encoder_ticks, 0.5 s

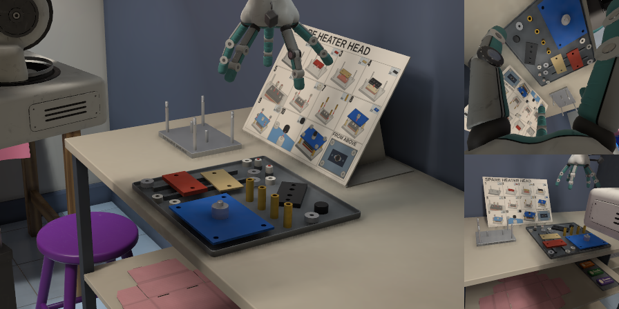R joints 16 15 115 0 50 -98, 505 -128 276, 0 0 -100, 13 99 0, 158, tips 0 -90 147, 113 -37 129, 53 73 147, -53 73 147, -113 -37 129. Torso joints 779. Base. Camera -484 -1125 645, 63 69 -36, 74 -67 1
2231,2218,3358,2045,2619,929,158,0,-90,147,113,-37,129,53,73,147,-53,73,147,-113,-37,129,779,0,0,2048

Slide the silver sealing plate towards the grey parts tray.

2108,2269,3334,2048,2591,1289,158,0,-90,147,113,-37,129,53,73,147,-53,73,147,-113,-37,129,780,0,0,2048
